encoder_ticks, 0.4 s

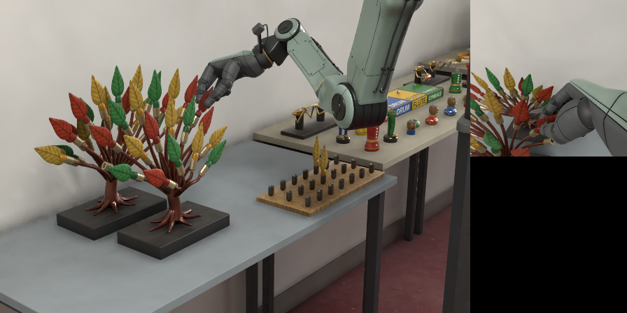R joints 40 15 97 50 -86 1, 604 -166 284, 19 70 -69, 96 -28 -3, 1, tips 19 46 149, 31 65 150, 8 67 150, -13 51 67. Torso joints 751. Camera -335 1429 780, 45 -83 -33, -88 -47 -1
2508,2215,3148,2622,1071,2063,1,19,46,149,31,65,150,8,67,150,-13,51,67,751

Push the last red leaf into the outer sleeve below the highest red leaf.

2500,2210,3145,2619,1082,2062,0,20,57,145,30,59,149,7,62,147,-13,50,68,751
